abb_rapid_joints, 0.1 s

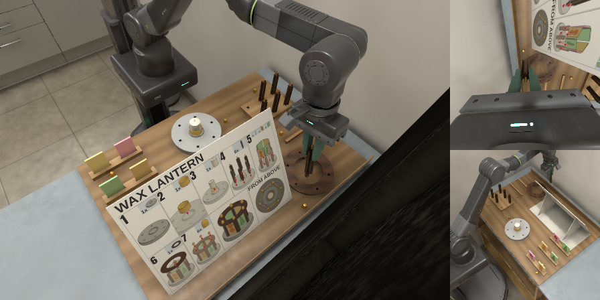R joints -8 55 33 -2 80 97, 795 35 240, 20 0 -98, -98 -3 -20, 15. Torso joints 462. Base. Camera 944 -339 760, -44 35 -83, 61 79 1
MoveAbsJ [-8.4,55.1,33.4,-1.7,80.1,96.7], vmax, fine, tool0;
g_MoveTo 15.1;
Set_torso [462.5];
Set_base [0.0,0.0,0.0];

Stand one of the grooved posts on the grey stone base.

MoveAbsJ [-10.6,46.6,48.5,-1.7,75.2,87.4], vmax, fine, tool0;
g_MoveTo 8.0;
